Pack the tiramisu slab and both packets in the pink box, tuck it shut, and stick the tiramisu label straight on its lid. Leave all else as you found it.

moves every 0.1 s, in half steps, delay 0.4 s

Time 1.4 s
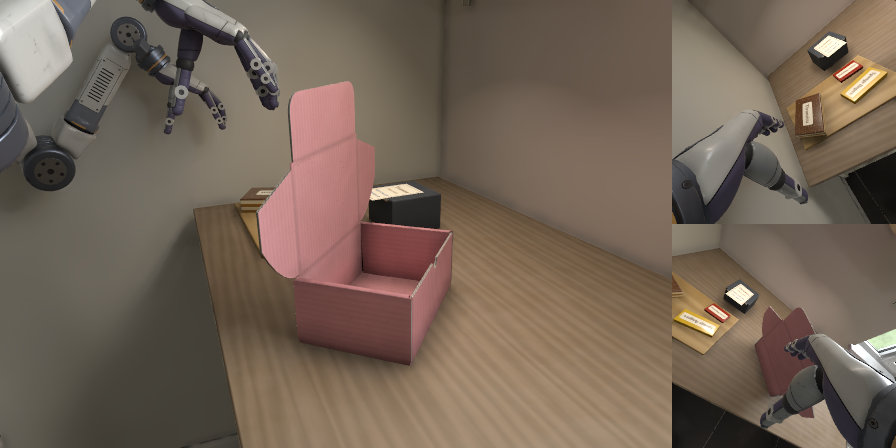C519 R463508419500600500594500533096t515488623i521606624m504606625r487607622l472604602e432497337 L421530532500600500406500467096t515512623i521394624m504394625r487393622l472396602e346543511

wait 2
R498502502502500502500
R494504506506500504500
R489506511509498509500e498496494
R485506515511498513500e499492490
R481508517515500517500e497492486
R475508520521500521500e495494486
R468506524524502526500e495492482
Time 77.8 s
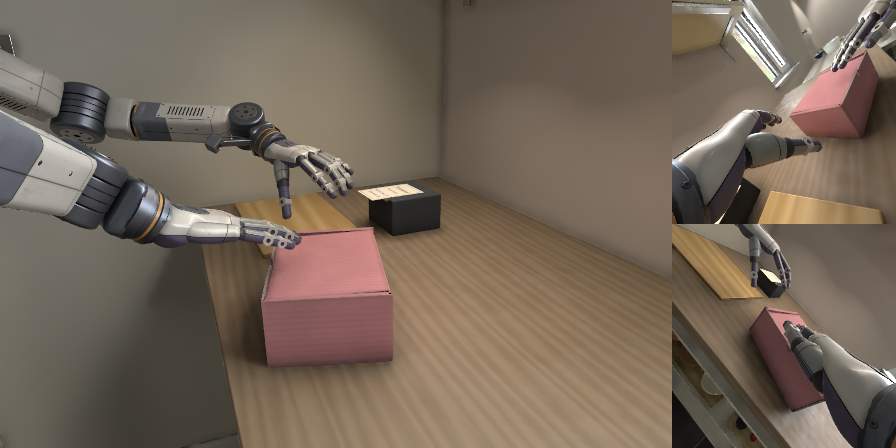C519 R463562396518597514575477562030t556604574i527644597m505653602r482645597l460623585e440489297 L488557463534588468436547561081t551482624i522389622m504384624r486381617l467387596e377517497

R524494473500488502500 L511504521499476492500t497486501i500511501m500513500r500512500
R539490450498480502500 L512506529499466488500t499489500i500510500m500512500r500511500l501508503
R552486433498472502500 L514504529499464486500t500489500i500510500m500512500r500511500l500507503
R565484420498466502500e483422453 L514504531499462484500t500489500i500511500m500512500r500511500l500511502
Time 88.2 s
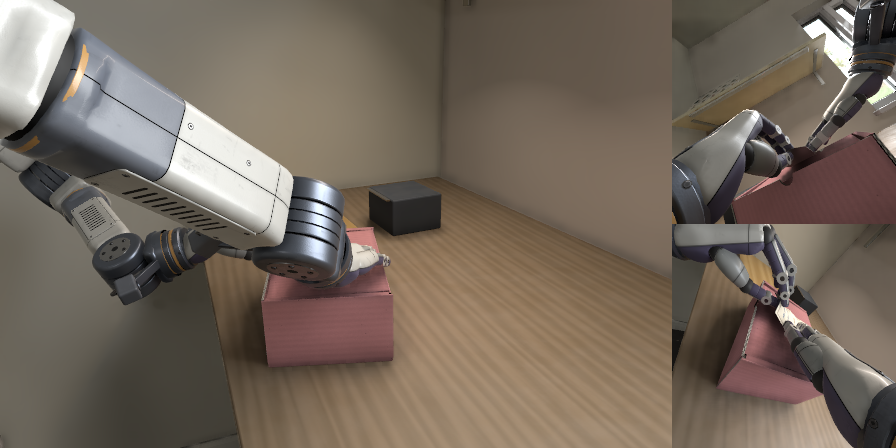C519 R497570384506598520523479595033t556604574i527646593m505657597r482647594l460623585e444480305 L483553407593537505463593492000t515459623i522447625m505446624r488449621l472449609e378541466

Ri499495506m498494508r500497504 Lr499498500
Ri499495506m498494508r500496505 Li499500501
Rm498492509 L500502500t502500500
Ri499495505m498494508r500495505 L500500500t502499500
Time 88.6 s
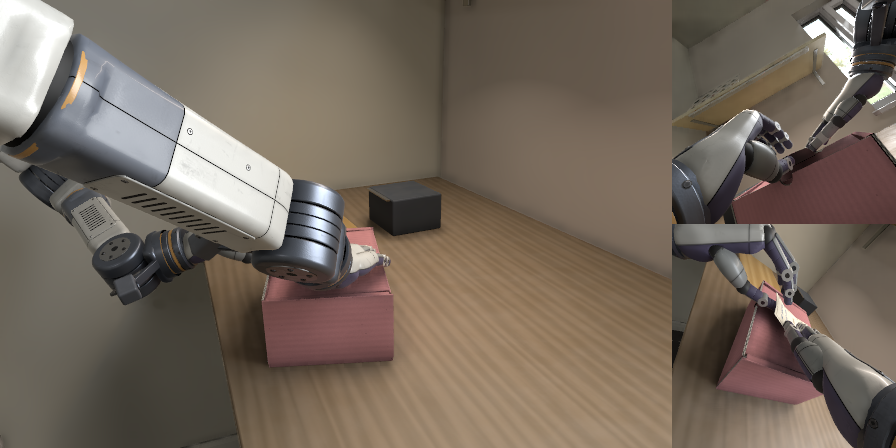C519 R497570384506598521523478595033t556604574i527646594m505657597r482647595l460623585e444481305 L483553407593537505463593492013t514467624i522440625m505440625r488440621l472439609e378541466

Rm498494507r500496505 L498500500t502498500
Ri499495505m498493508 L496498502t502497500
R498518498m498493507r501496505 L494500500t502496500
Rr501497503 L492500499t501496499
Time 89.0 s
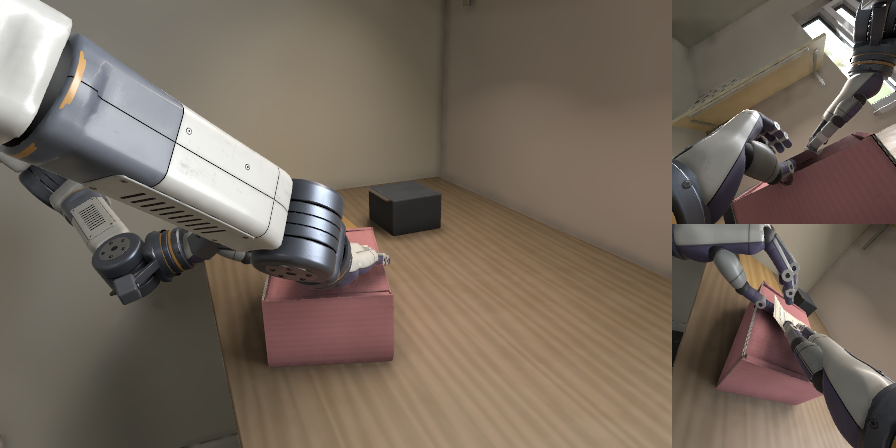C519 R497569384507597521522478595031t556604574i527644596m505656599r482646596l460623585e444481305 L482553407593537505463593492018t514472625i521439626m505439625r487438621l472436609e378541467

Rm498492509r501497504 L490500499t501495499
Rm498491510r500497503 L490500499
Rm498490510r500496504 L488500499t500494498
Rr500495505
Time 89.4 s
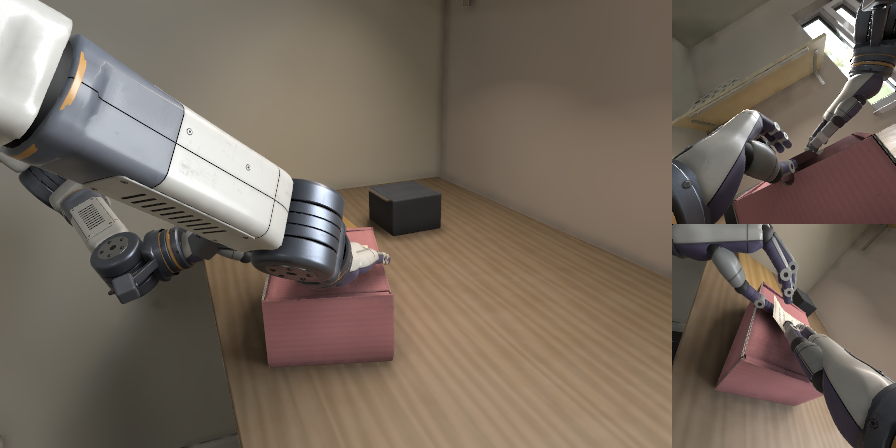C519 R497569384507597522522477595031t556604574i527643597m505655600r482645597l460623585e444481304 L482553407593537505463593492018t515471625i521439626m505439625r487438621l472436609e377541467

Rm498490510r500496504
Ri499496505m498490510 Lt499501500
Rr501497503 Lt499502501
Rm498490511
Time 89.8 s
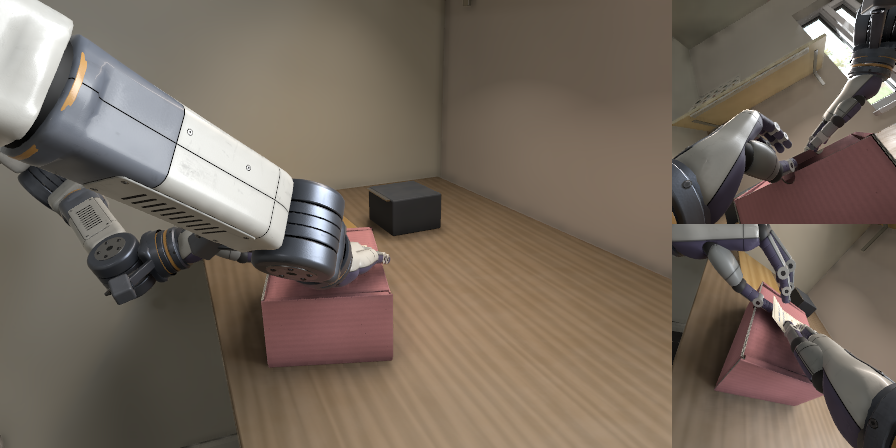C519 R497569385507597522522477595030t556604574i527643597m505655600r482645597l460623585e444481304 L481553407593537505463593492016t516470625i521439626m505439625r487438621l472436609e376542467

Ri499497504m498489511
Ri499497503
Ri499495505m498489511 L508504503
Ri499493507 L510504503
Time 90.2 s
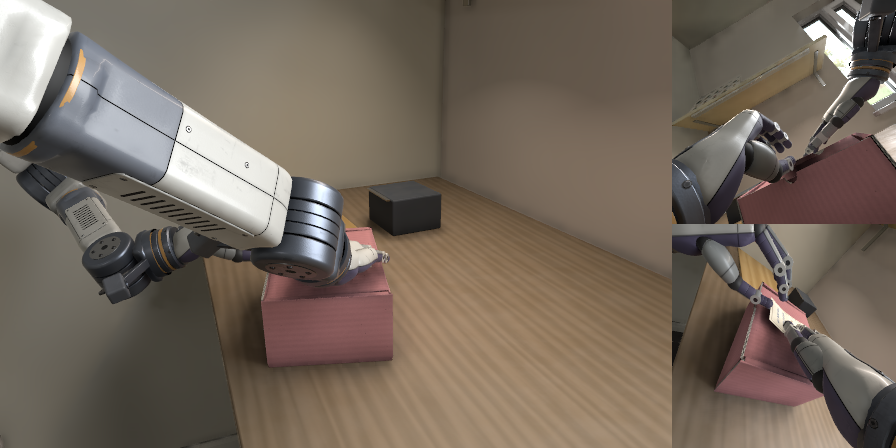C519 R497569385507597522522477595030t556604574i527643598m505654601r482644598l460623585e444481305 L479552407593537505463593492013t515467624i521439626m505439625r487438621l472436609e376542468

Ri499498502r501498502
Ri500499500
Ri500499500
Ri500499500
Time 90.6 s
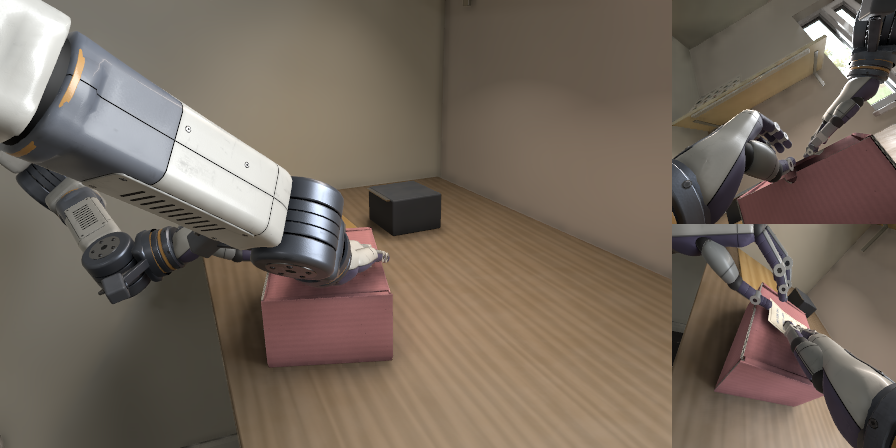C519 R497569385507597522522477595029t556604574i526642599m504653602r482644598l460623585e444481305 L479552407593537505463593492014t515468624i521439626m505439625r487438621l472436609e376542468

Ri500499499r502498502
L500504502e502496502
Ri500498499 L482504501t500501500e491498509
L462508500500500502500e479504515
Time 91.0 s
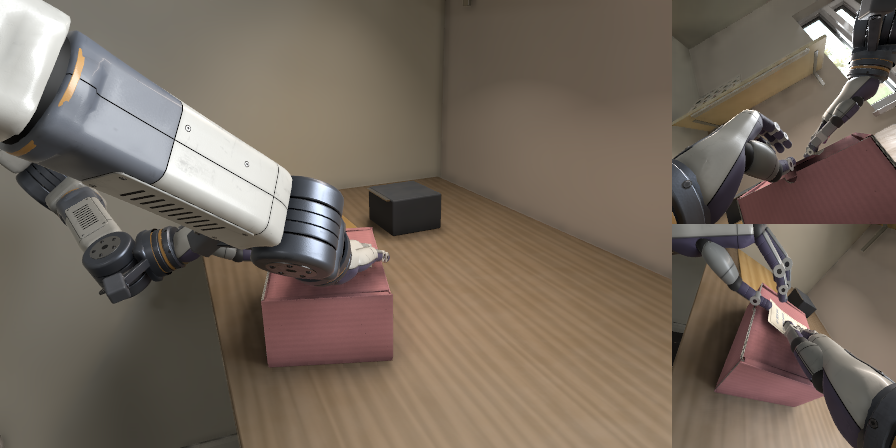C519 R497569385507597522522477595029t556604574i526642599m504653602r482644598l460623585e444481305 L479552407593537505463593492014t515468624i521439626m505439625r487438621l472436609e376542468

Ri500501498 L446522498502502502500t499500500
Ri500499501 L452538501506506504500
Ri500500502m498488512r501497504 L476556500508508505500
Ri500501501 L500560502508508505500
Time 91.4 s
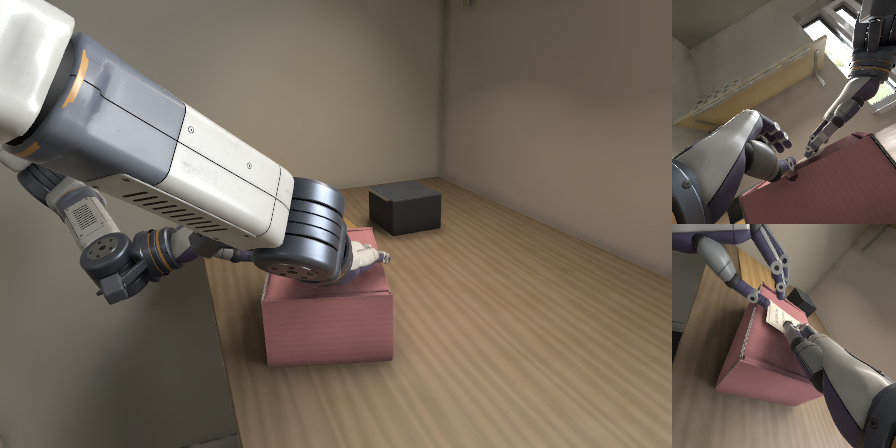C519 R497569385507597522522477595030t556604574i527642596m505654601r483644597l460623585e444481305 L477553407593537505463593492014t515468624i521439626m505439625r487438621l472436609e375541468

Ri500500501m498488513r501498503 L512556501
Ri500500501m498487513r500498503 L514540501
Ri500499502 L510522501
Rr500499502
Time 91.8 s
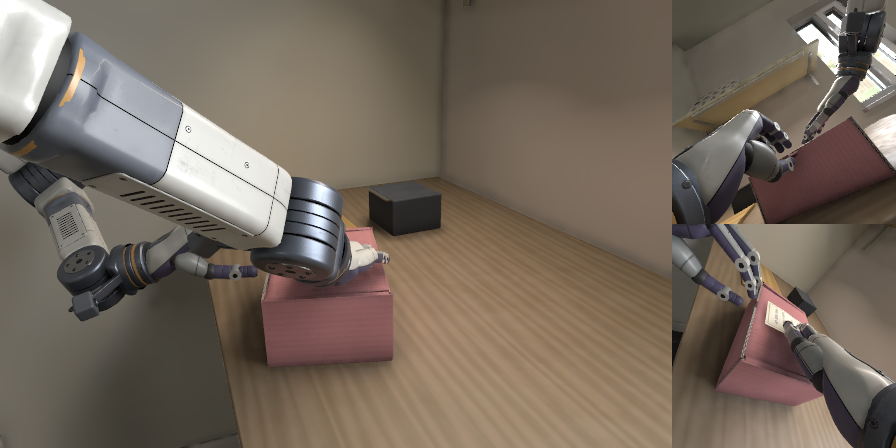C519 R497569385507597522522477595030t556604574i527643596m505655600r483645597l460623585e444481305 L469560407592539503461592497014t515468624i521439626m505439625r487438621l472436609e370543471

Ri500499501 L504504500500500502500i500499500
Rm498486513r501498503 L504502500
Rm497486513r500498502 Li500498500
hold
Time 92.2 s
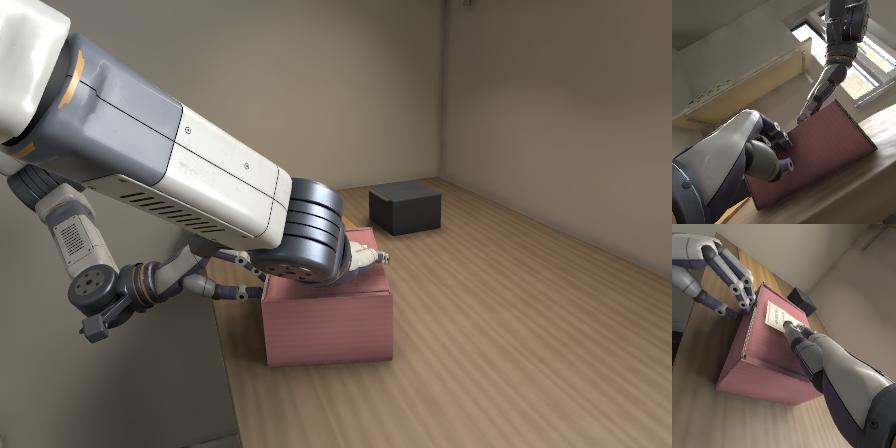C519 R497569384507597522522477595030t556604574i527644597m505655601r482645598l460623585e444481305 L471567407592540502460592499014t515468624i521440626m505439625r487438621l472436609e370544469

R490510497m497486514r500499500 Li501498500
R478500497
R464498496i501500500r501498501
R452502495r501500500
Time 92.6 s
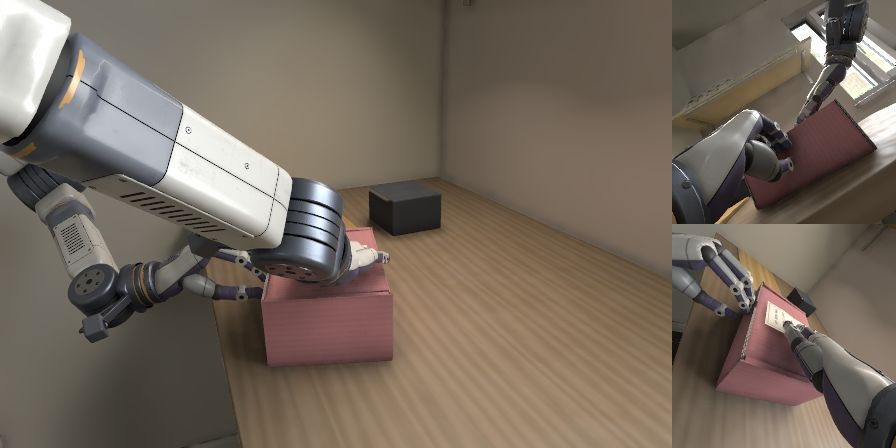C519 R497569385507597522522477595030t556604574i527643597m504654601r482645598l460623585e444481305 L471567407591541502459591499014t515468624i521439625m505439625r487438621l472436609e370544469

R442508494m504488511r500501499
R440510496m507489511r500499501
R440510498m509489510r501500501 Li500497501
R438510498m511490510
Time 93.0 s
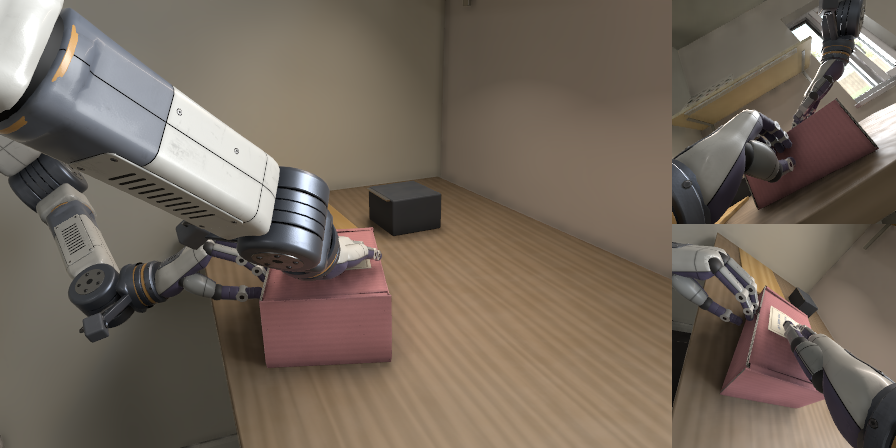C519 R493568385506598520524479595029t556604574i527643597m495651604r482643599l460623585e444477303 L471567407591541502459591499014t515468624i522440625m505439625r487438621l472436609e370544469

R436512498m513491510r502501499
R438510498m515492509 Li499496502
R454490495m515492508
R475466490m514491508 L504502502t500504500i499492502m499496501r500496500l500496500
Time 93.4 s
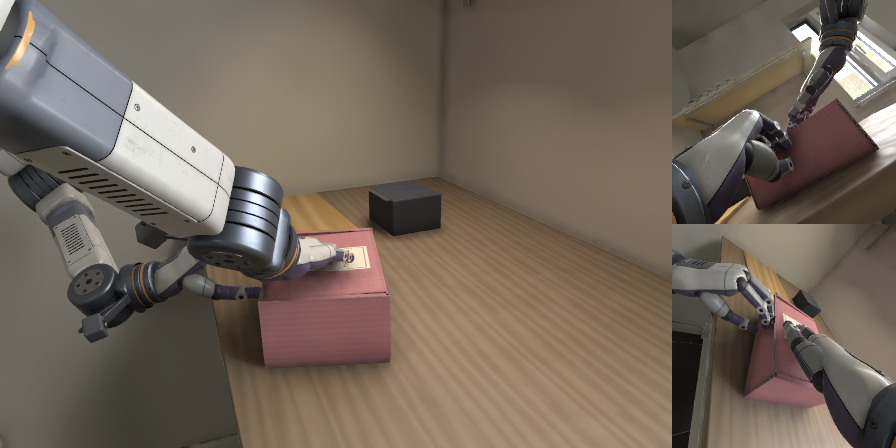C519 R483567384506598519526480595028t556604574i527643597m492650604r481644598l460623585e442474299 L470567407591541502460591499013t515468624i521440625m505439625r487438621l472436609e370544470

R492448473m512492506 L493496510t500511500i500483501m499488501r500490500l500490500
R499438452m502504496 L475488514i500482499r500490500l500490500e488494525
R499436430m496510491 L451480521i500487499
R499436420m494510491 L436474524i500500499
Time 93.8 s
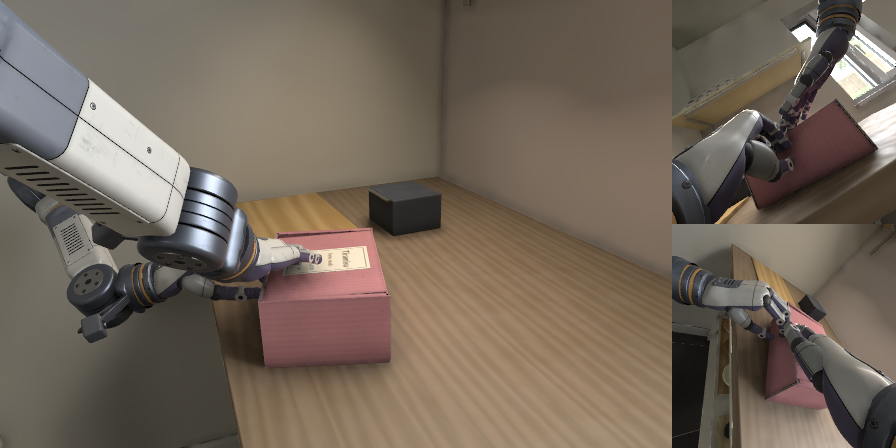C519 R474566383505598519524481595026t556604574i527643597m504646609r483644598l460623585e441472295 L470567407591541502459591499014t515468625i520439626m505439625r487438621l472436609e370544470

R500446432 L440476522i501506500
R501460448m498502498 L457482519
R500480472 L477490511
Li500501500
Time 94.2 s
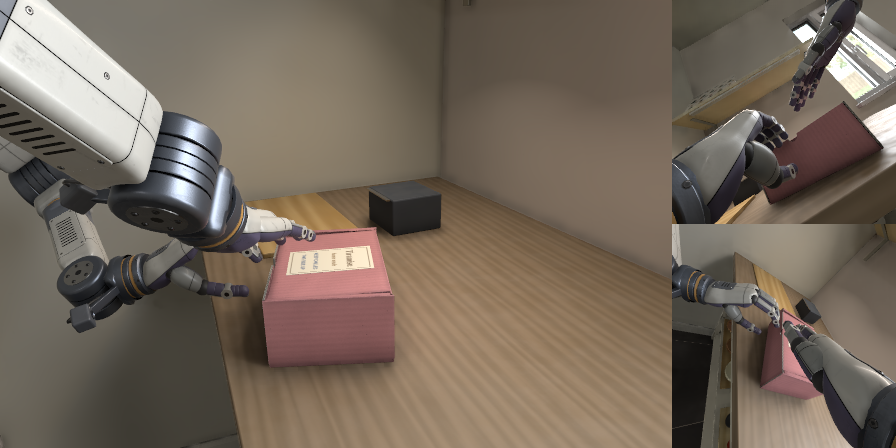C519 R474554373505598518523482596028t556604574i527643597m507650606r483644598l460623585e437460289 L464564410591541502459591499039t515478624i520421625m504428626r487428621l472426609e367543474

hold
hold
hold
hold
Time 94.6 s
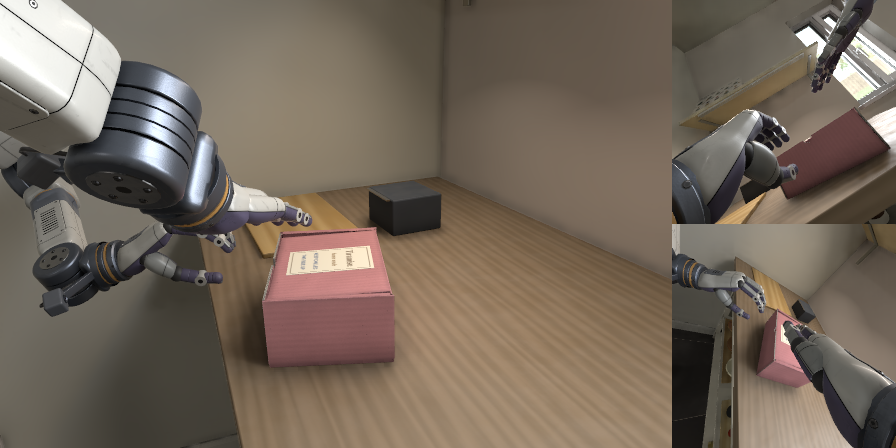C519 R474547364505598518523482596030t556604574i527643597m505653602r483644598l460623585e431453281 L456561413591541502459591499037t515479624i521427625m504427626r487427621l472426609e361542480

hold
L498500500
L496498498
hold
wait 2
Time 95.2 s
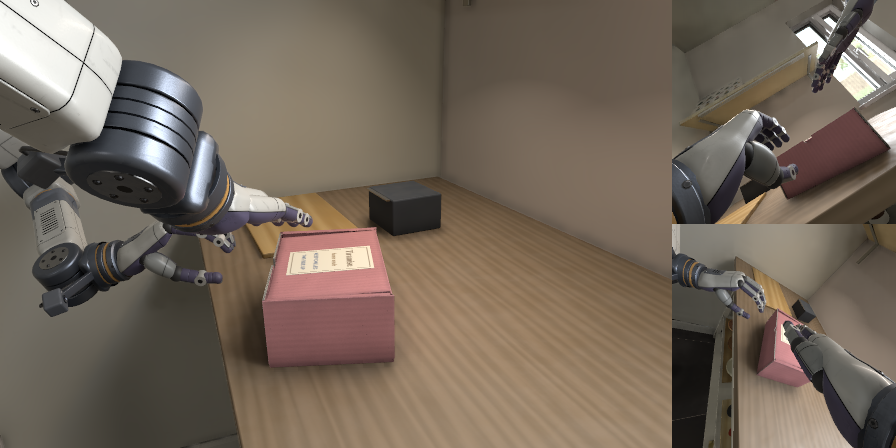C519 R474547363505598517523482596030t556604574i527643597m504653602r483644598l460623585e431453281 L456561413591541502459591499037t515479624i521427625m504427626r487427621l472426609e360542480

hold
hold
hold
hold
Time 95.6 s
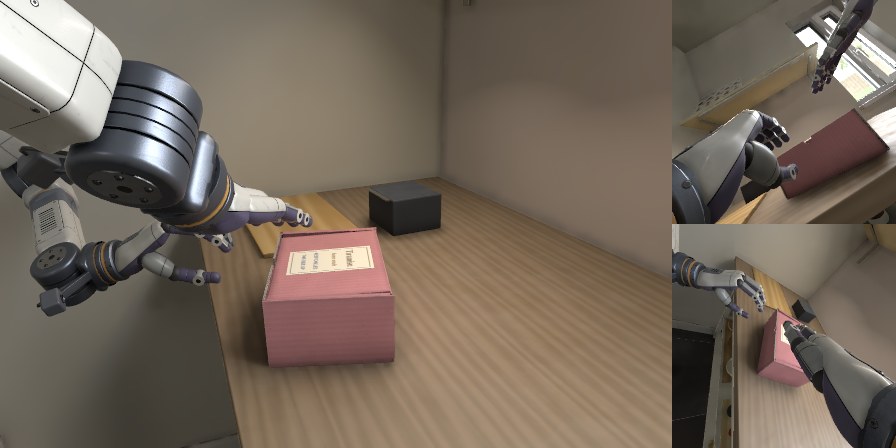C519 R474547363505598517523482596030t556604574i527643597m504653602r483644598l460623585e431453281 L456561413591541502459591499037t515479624i521427625m504427626r487427621l472426609e360542481

hold
hold
hold
hold
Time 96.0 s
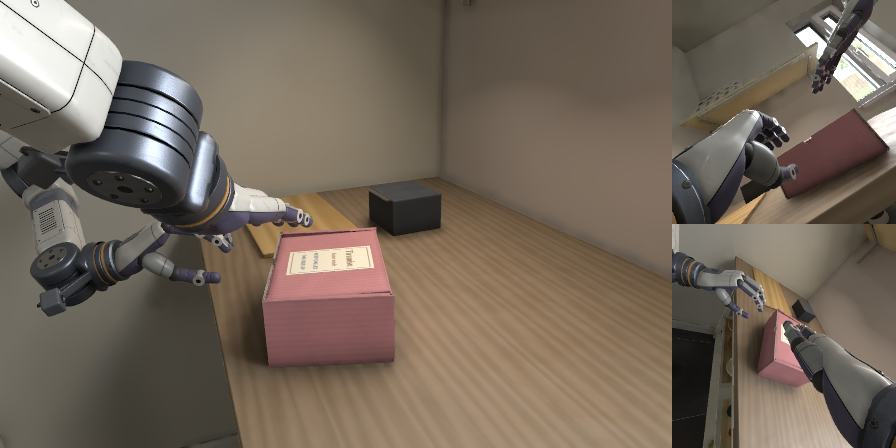C519 R474547363505598517523482596030t556604574i527643597m504653602r483644598l460623585e431453281 L456561413591541502459591499037t515479624i521427625m504427626r487427621l472426609e360542480

hold
hold
hold
hold
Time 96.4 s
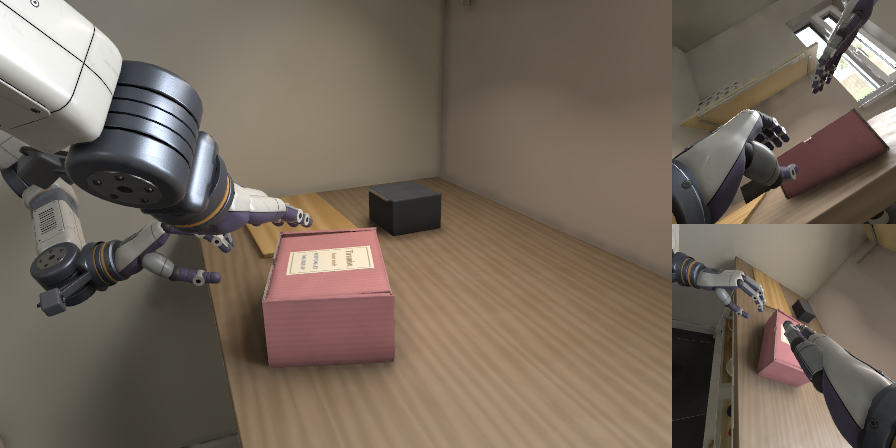C519 R474547363505598517523482596030t556604574i527643597m504653602r483644598l460623585e431453281 L456561413591541502459591499037t515479624i521427625m504427626r487427621l472426609e360542480

done
